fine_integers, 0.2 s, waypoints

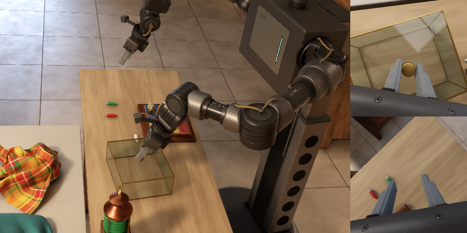R 546 -304 173, 31 -25 -92, -64 -77 0, 46. L 626 174 98, 35 -23 -91, -54 -84 0, 23. Base. Camera 1106 1371 1175, -36 -74 -58, -93 35 13
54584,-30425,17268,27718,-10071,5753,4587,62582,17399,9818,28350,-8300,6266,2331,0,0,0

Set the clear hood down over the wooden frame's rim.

54597,-30428,17262,27697,-10119,5751,4587,62489,17289,11696,28353,-8291,6277,0,19,0,-7
